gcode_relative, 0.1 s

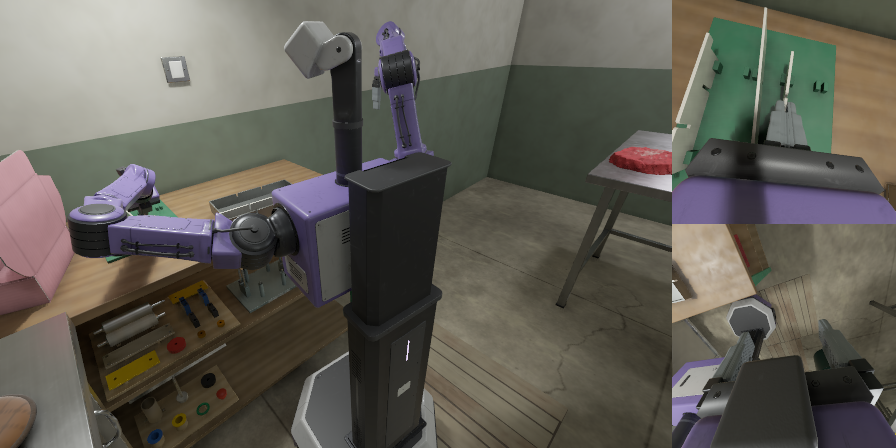R 402 -420 320, 0 0 -100, 0 -100 0, 94. L 661 437 51, 68 9 -73, 13 -99 0, 3. Base. Camera -514 431 537, 72 -48 -50, -57 -82 -4

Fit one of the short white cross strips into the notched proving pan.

T2 G91 G1 X0.0 Y0.0 Z1.5 A0.0 B0.0 C0.0 S0.0
